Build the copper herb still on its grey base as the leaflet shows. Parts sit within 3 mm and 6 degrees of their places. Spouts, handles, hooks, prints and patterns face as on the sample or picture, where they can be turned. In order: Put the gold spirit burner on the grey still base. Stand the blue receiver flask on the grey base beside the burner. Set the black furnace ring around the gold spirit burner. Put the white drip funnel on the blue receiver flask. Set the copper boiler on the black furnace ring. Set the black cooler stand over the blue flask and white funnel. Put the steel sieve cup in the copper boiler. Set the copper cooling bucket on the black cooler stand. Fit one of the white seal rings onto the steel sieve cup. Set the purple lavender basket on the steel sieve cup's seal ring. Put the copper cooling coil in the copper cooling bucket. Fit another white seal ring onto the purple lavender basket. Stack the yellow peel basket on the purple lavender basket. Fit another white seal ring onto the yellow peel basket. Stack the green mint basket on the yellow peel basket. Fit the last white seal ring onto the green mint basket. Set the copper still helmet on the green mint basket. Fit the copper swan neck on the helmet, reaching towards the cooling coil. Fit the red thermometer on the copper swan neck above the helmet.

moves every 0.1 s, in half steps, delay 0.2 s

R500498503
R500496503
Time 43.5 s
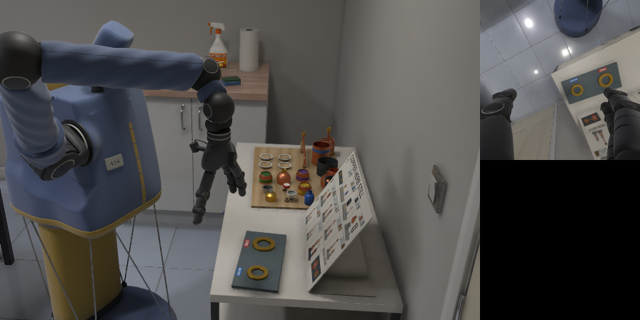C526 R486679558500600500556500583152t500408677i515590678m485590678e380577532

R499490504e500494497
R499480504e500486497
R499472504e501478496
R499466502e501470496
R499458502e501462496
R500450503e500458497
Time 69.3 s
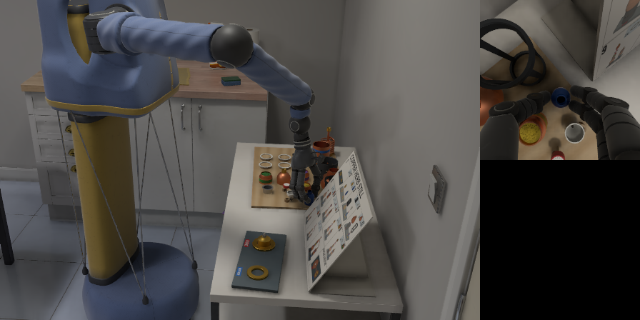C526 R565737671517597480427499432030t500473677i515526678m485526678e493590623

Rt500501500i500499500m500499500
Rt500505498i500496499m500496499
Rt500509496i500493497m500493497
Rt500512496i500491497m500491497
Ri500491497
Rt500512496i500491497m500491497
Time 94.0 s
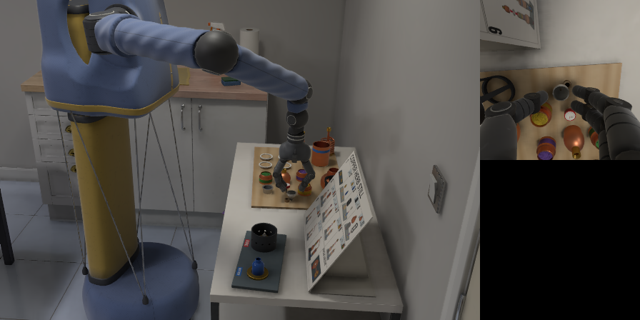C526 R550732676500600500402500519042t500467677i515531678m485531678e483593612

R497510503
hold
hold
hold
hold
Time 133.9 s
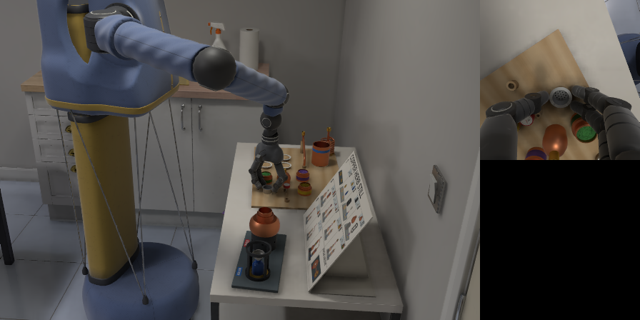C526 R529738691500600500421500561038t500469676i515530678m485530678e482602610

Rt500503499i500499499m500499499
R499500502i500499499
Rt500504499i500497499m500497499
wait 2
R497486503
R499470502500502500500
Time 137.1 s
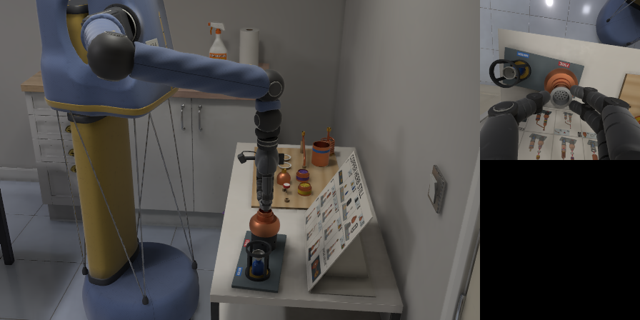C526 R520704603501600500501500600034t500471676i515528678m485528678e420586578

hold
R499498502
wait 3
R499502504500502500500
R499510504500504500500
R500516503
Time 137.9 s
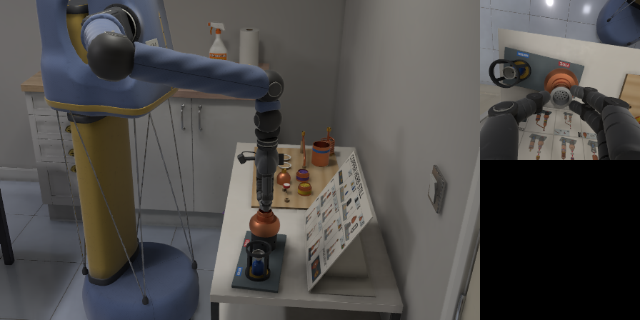C526 R520704603501600500501500600034t500471676i515528678m485528678e420586578

R500518503498502499500
R497518503
R497516503
R497512503
R499508504
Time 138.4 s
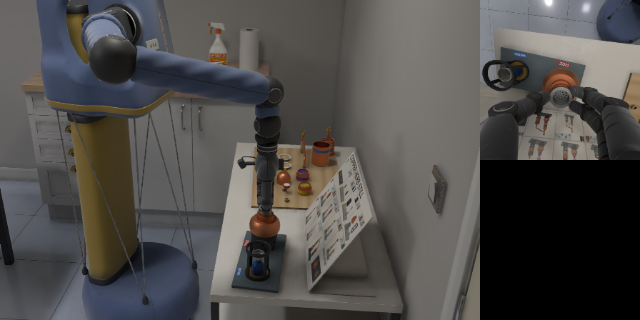C526 R520709603501600499503501600034t500471676i515528678m485528678e421588577

hold
R499500502
R499500502
hold
Rt500503499m500498500
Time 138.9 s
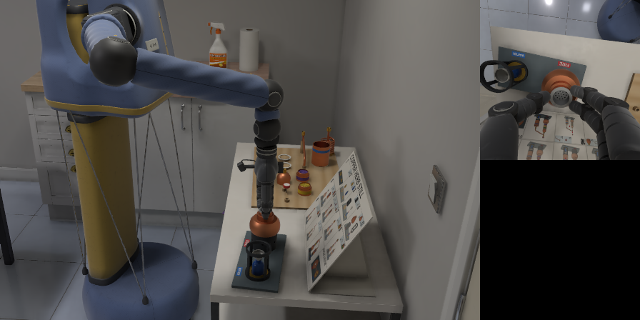C526 R520710603501600499503501600034t500471676i515528678m485528678e421589577

Rt500501500i500499500m500499500
Rt500499500i500501500m500501500
Rt500497500i500502500m500502500
Rt500496500i500504500m500504500
Rt500495500i500505500m500505500
Rt500495500i500506500m500506500
Rt500496500i500504500m500504500
Rm500502500
hold
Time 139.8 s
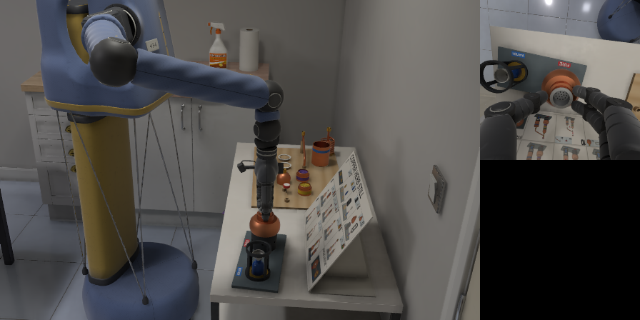C526 R520711603501600499503501600046t500465677i515534678m485534678e421589577

hold
hold
R497484503t500492500i500509500m500508500
R500470506t500484500i500516500m500516500e503484503
R505452518e509478505
R515442537
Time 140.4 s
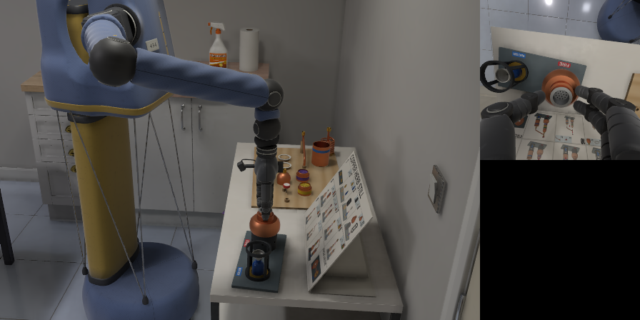C526 R520708603501600499503501600063t500456677i515542678m485542678e421587578

R527460566
R540484591500498503500
R545500603500494503500e584496528
R545504606500494500500e580494530
R542504604500494500500e580498533
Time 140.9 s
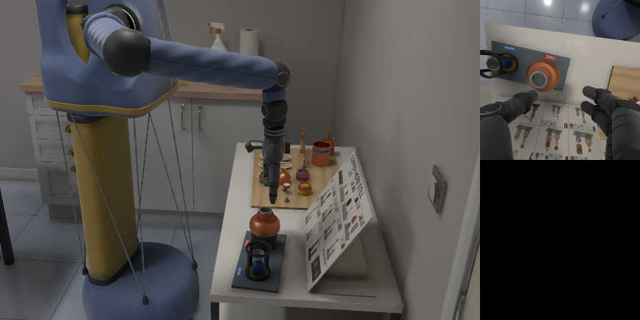C526 R528701621500600499501501600080t500448677i515551678m485551678e434583582

R541502605500494500500e580506536
R544502605501492498500e584488544
R544504605503492500500e584470553
R545502603503494500500e583478554
R544502605500494500500e578502550
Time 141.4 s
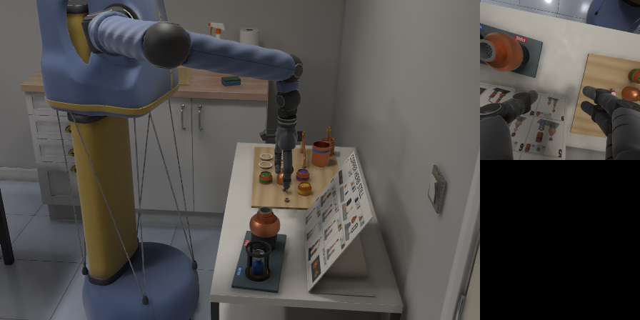C526 R541703648500600499495501600080t500448677i515551678m485551678e457579594

R542502604500492500500e577510552
R542504604501492498500e576506559
R544504602501492498500
R544504605500492500500
R544504605500492500500
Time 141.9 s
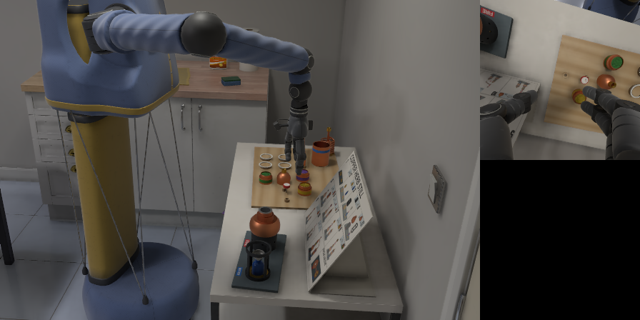C526 R553704675500600499489501599080t500448677i515551678m485551678e478579610

R544502605501494498500e568510571
R544502602501494498500e566508574
R545504603501492498500e565510578
R544504605500492500500
R542504604500492500500
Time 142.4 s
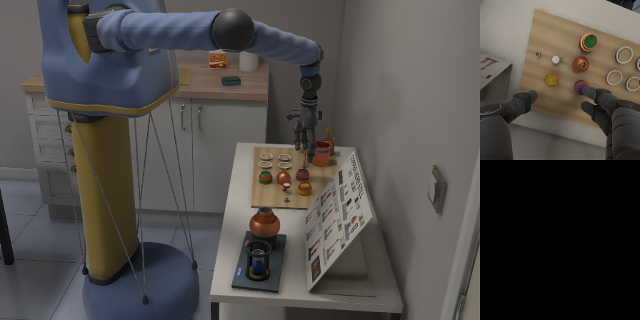C526 R565706702500600500482500598080t500448677i515551678m485551678e497580630

R544502605501492498500
R544504602501494498500e551512587
R542504604501494498500
R544504605500494497500
R544506602
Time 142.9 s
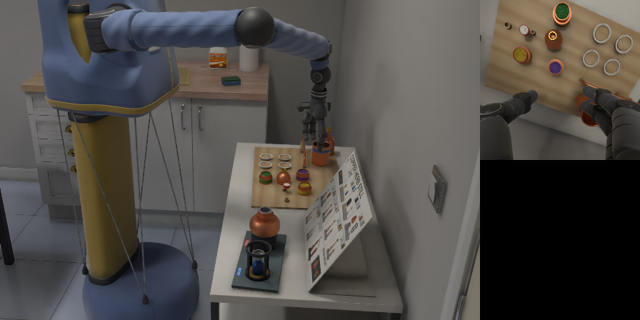C526 R578708730499600500476500597080t500448677i515551678m485551678e512583654

R540508597500498500500
R532518576500498500500e528522578
R520528553e519524557
R509524526e511520530
R502514510
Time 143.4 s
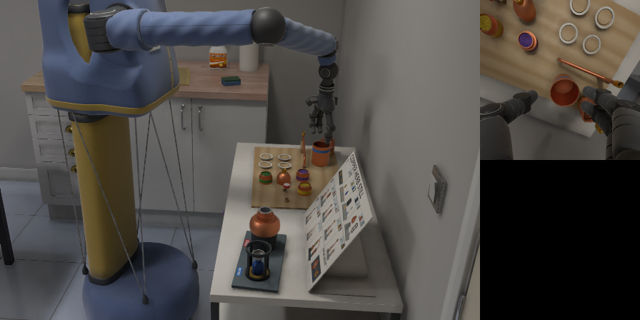C526 R588712751499600500474500596080t500448677i515551678m485551678e521588676

hold
hold
hold
hold
hold
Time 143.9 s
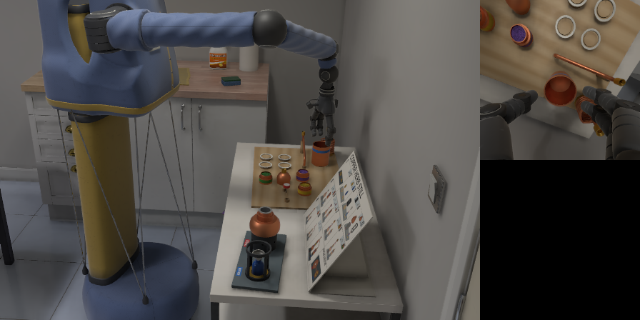C526 R588714752499600500473500596080t500448677i515551678m485551678e521590677

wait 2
R499510502
R496524502
R496536502
R499540502
R500532503
R499518504500500497500
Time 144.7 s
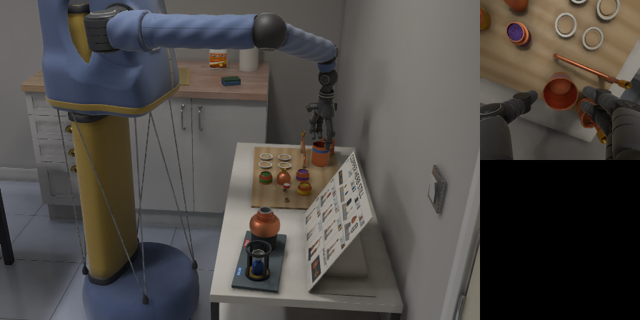C526 R588719752499600500473500596080t500448677i515551678m485551678e522593678

hold
hold
hold
hold
Rt500504500i500496500m500496500
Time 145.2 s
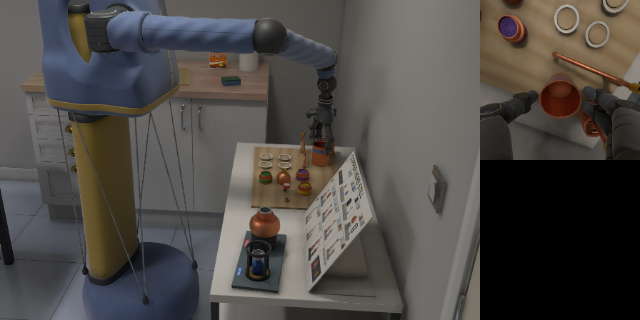C526 R588724752500600500473500596080t500448677i515551678m485551678e522596678

Rt500505500i500495500m500495500
R499498502t500505500i500495500m500495500
Rt500505500i500495500m500495500
Rt500505500i500495500m500495500
Rt500505500i500495500m500495500
Rt500499500i500499500m500495500
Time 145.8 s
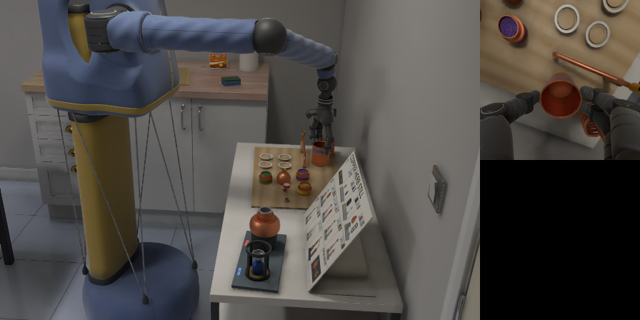C526 R588724752500600500473500596067t500455677i515544678m485544678e522596678

Rt500508499i500494499m500495499
Rt500516497i500488498m500489498
Rt500524495i500483497m500484497
hold
Rt500523495i500482497m500482497
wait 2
R499486502
R499470502
R497444497
R494420492e492450485
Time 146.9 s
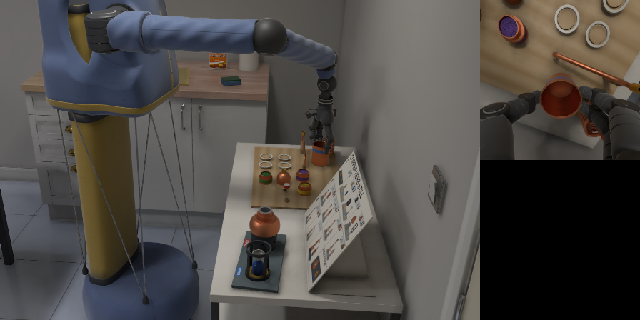C526 R588723752500600500473500596063t500457676i515543678m485542678e522595677

R487404475e485436471
R479404457
R471420432e470448434
R465440416e463432433
R461462402500500503500e457440425
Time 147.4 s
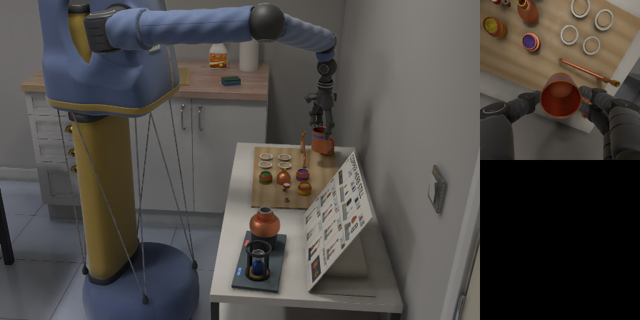C526 R585704746501600500474501596063t500457676i515543678m485542678e518582669

R458474399e455466418
R456484398e453486414
R459486398e452490418
R458486396e446492416
R456486398e444490419
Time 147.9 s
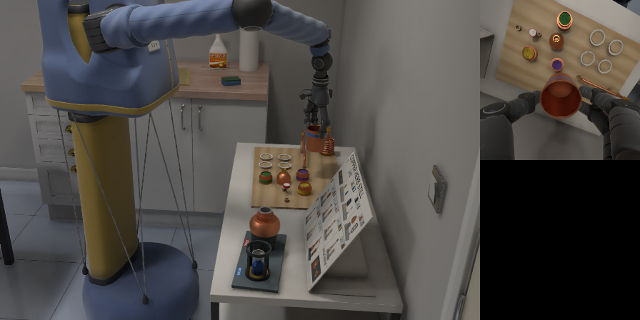C526 R574694718501600500473500596063t500457676i515543678m485542678e503569643

R458486399e441492422
R458486399e438494425
R458486396e436494428
R459484398e435492432
R459484398e432494435
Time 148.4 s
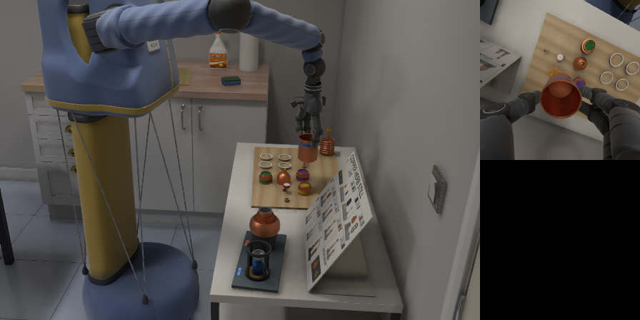C526 R564692693500600501473500596063t500457676i515543678m485542678e490566625

R458486399e431494439
R458484399e430496441
R458484399e428500442
R458486396e427502447
R458486396e424500450
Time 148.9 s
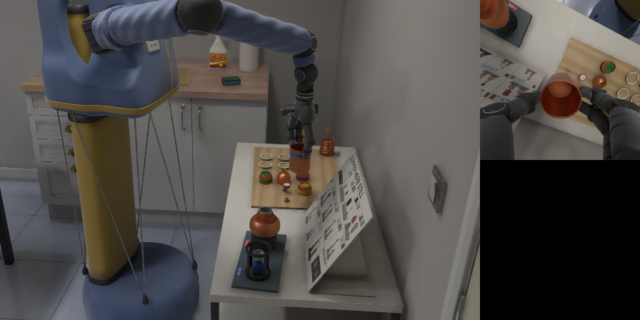C526 R553689665500600501473499596063t500457676i515543678m485542678e470564607

R458484399e426500454
R458484399e428500458
R458484399e426504459
R458484399e429510462
R459484398e431508466
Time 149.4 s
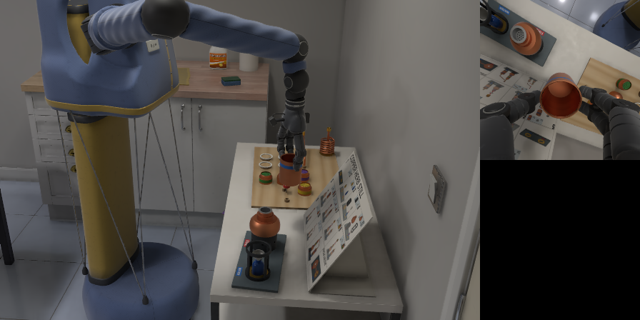C526 R540686634500600501473499596063t500457676i515543678m485542678e445564591

R458484396e434506472
R456484398e437508474
R459484401e440508477
R459486398e443508480
R459484398
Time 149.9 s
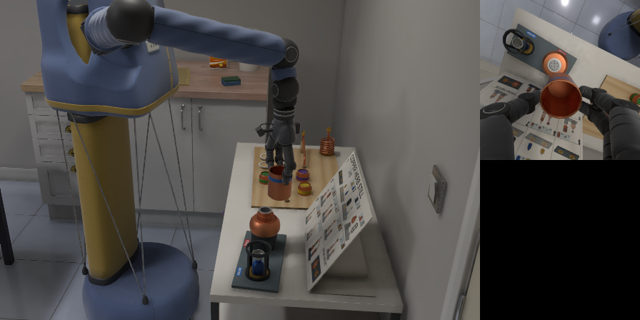C526 R529683606500600501473499596063t500457676i515543678m485542678e426565583

R458486399
R458496399
R461516405
R466536417
R475550444
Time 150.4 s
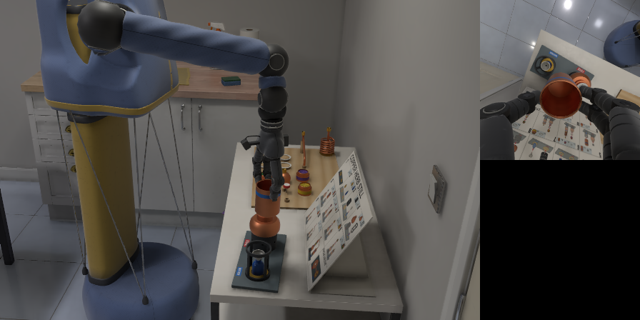C526 R518682578500600501473499596063t500457676i515543678m485542678e413570579

R487554470
R495546490
R497534500498500499500
R497520503
R496510505
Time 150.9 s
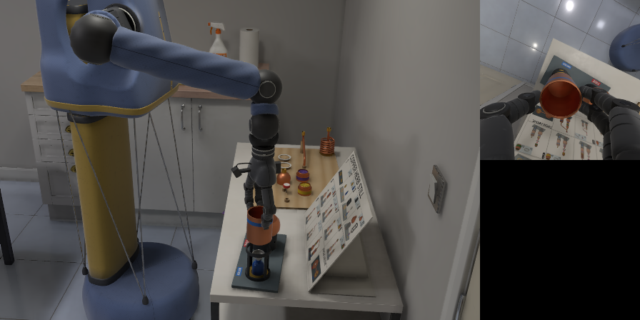C526 R514696567499600501473499596063t500457676i515543678m485542678e411576577

R499502504
hold
hold
hold
hold
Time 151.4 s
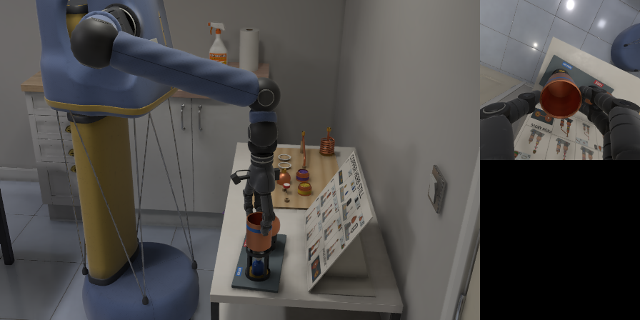C526 R514699567500600501473499596063t500457676i515543678m485542678e411577577

hold
R497500503
R499506504
R499510504
R500510503
R497508503
R497502503e504500501
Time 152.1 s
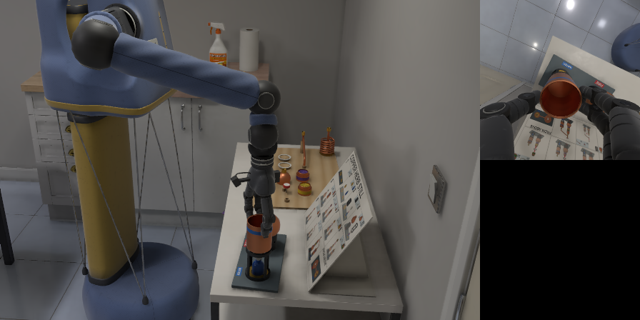C526 R514701567500600501473499596063t500457676i515543678m485542678e412578577

R497498503
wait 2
R500500503t500517497i500486498m500487498
Rt500506499i500495499m500495499
Rt500499500i500501500m500501500
Rt500498500i500502500m500502500
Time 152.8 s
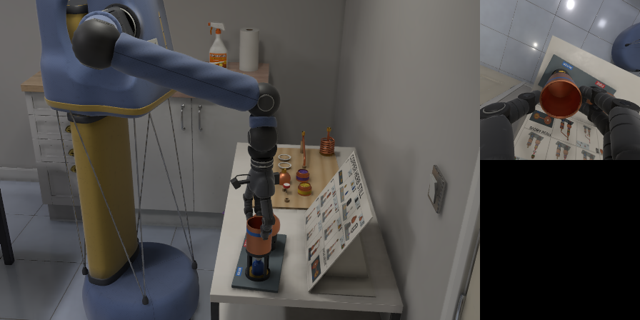C526 R514702567500600501473499596065t500456676i515544678m485543678e412578577

Rt500497500i500503500m500503500
Rt500496500i500504500m500504500
Rt500492500i500507500m500507500
Rt500494500i500505500
hold
hold
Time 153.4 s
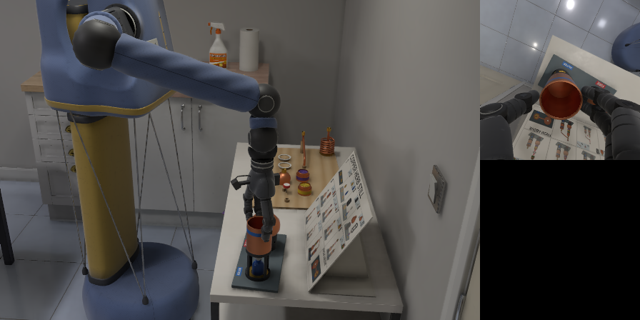C526 R514703567500600501473499596079t500448676i515550678m485550678e413578577

R497494503
R499486502
R499476502
R499466504
R499460504
R497468503
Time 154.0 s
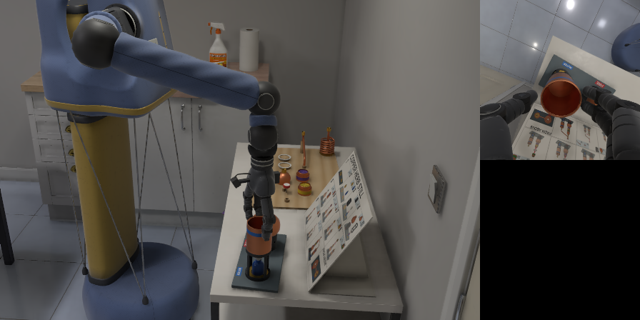C526 R514700567500600501473499596081t500447676i515551678m485551678e411577577

R499480502
R499492502500500500500
hold
hold
hold
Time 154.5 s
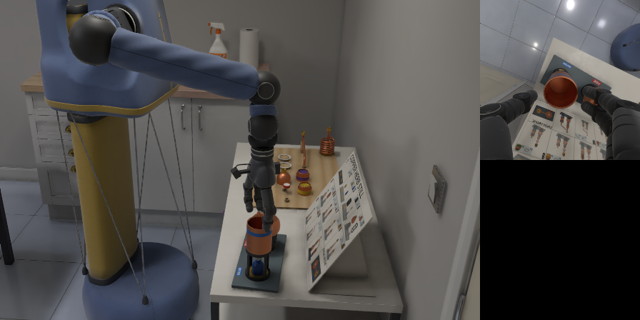C526 R514695567500600501473499596081t500447676i515551678m485551678e411576577

hold
R499484504t500505500i500495500m500495500
R499472510
R501460533t500505500i500495500m500495500e505484504
R504458559500498500500t500505500i500495500m500495500e505484504
R507472586500496500500t500501500i500499500m500499500e507488504
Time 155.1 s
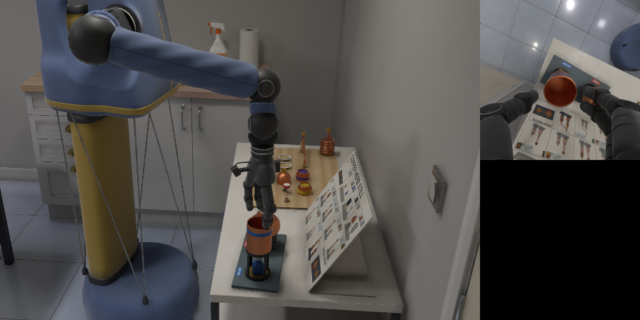C526 R514691568500600501473499596073t500451676i515547678m485547678e410574577

R507494602500496500500t500506500i500495500m500495500e517496505
R509510609500494500500t500503500i500498500m500497500e527500505
R510518610502492501500t500507500i500495500m500495500e534502506
R509520609502492501500t500500501i500499500m500499500e539504507
R507520607502490501500t500499500e539504507
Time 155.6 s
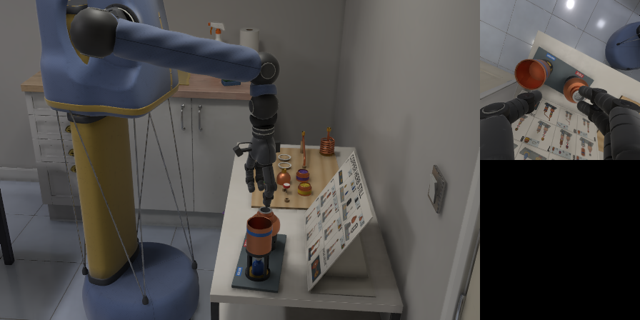C526 R516689592501600500469500595063t500457676i515542678m485542678e415571579

R507520610503488500500i500501500e540504509
R507520610501490498500e548504512
R507520610500490500500i500501500e553504515
R509520609502488501500e559504517
R509520609503488500500e559506520
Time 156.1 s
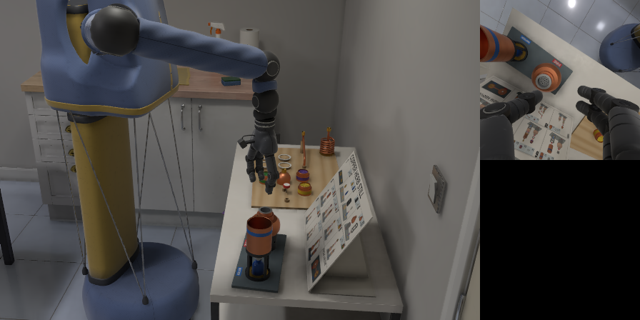C526 R519695620500600499461501592062t500457677i515541678m485542678e428571582

R509520609501490498500e561506522
R507520607501490498500e567510527
R507520607503490500500e569506531
R507522607502490501500e572508534
R507518607500490500500
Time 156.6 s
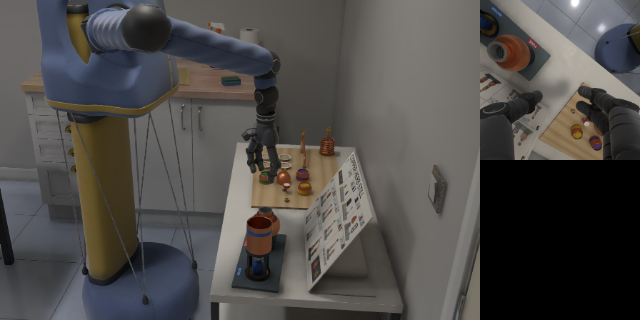C526 R522701648500600500452500588062t500456677i515542678m485542678e446571590

R507518610500488500500
R507520610501488498500e575518542
R509522609503490500500e575516547
R507520607502490501500e577514554
R507522607500490500500e579518561
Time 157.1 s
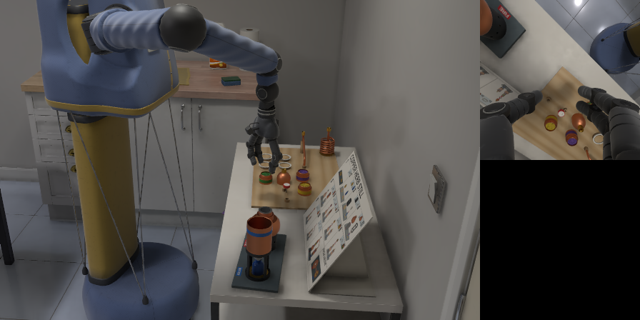C526 R524707677500600500443500582062t500456677i515542678m485542678e469573603

R509520609501490498500e575520563
R509520609501488498500e574522567
R507520607500488500500e571524568
R508520606500490500500e570524575
R507522607500492500500e567526578
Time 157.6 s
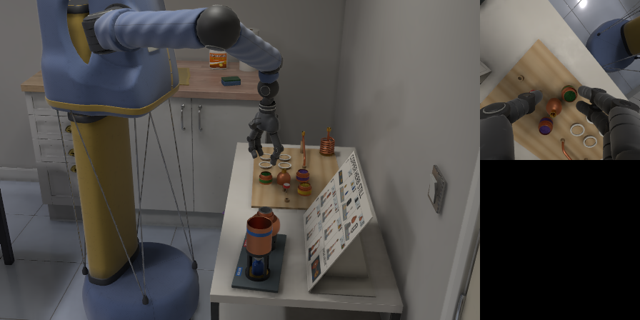C526 R527713705500600500435500576062t500456677i515542678m485542678e490578622

R507522607501492498500e562528578
R507528604501492498500e558532580
R508538597501494498500e553540579
R506548587500496500500e547548571
R503552561e533550553
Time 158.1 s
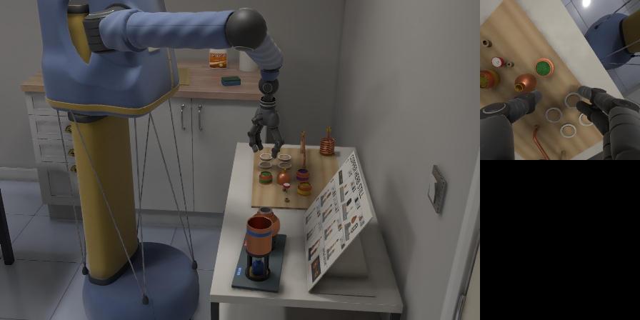C526 R530721733500600499430501571062t500456677i515542678m485542678e508585645

R501548535e519544530
R501532514e506528505
R499516504
R497506503
R499500504
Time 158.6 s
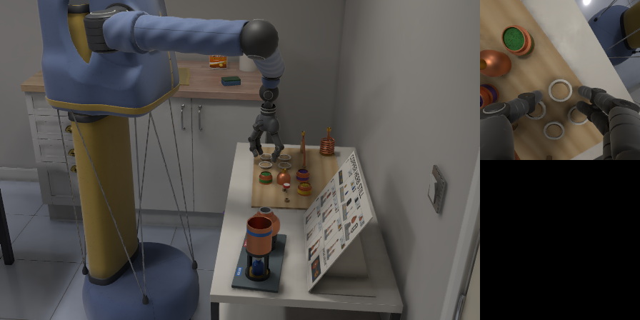C526 R531732744500600499429500570062t500456677i515542678m485542678e513594654

hold
hold
hold
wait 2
R499506502
R499518502
